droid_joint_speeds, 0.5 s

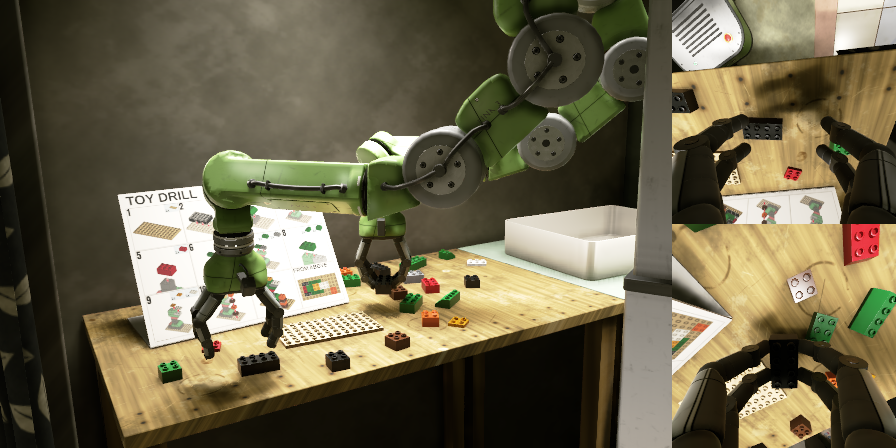R joints -17 -22 58 56 143 113 -51, 438 -89 66, 0 -1 -100, -86 -52 0, 25, tips 18 -20 146, 18 21 146, -18 21 146, -18 -21 146. L joints 19 -25 59 58 152 106 6, 450 299 68, 11 -7 -99, 52 85 0, 80, tips 18 48 147, 18 -47 146, -18 -47 146, -18 48 146. Torso joints 827. Base. Camera -233 901 427, 61 -77 -20, -79 -62 -4

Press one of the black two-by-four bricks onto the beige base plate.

[-0.44, 0.59, -0.24, -0.46, 0.08, -0.17, -0.17, 0.92, 0.000, 0.000, 0.000, 0.000, 0.000, 0.000, 0.000, 0.000, 0.000, 0.000, 0.000, 0.000, 0.00, 0.00, -0.01, 0.00, 0.01, -0.02, 0.01, 0.36, 0.000, 0.000, 0.000, 0.000, 0.000, 0.000, 0.000, 0.000, 0.000, 0.000, 0.000, 0.000, 0.005, 0.000, 0.000, 0.000]
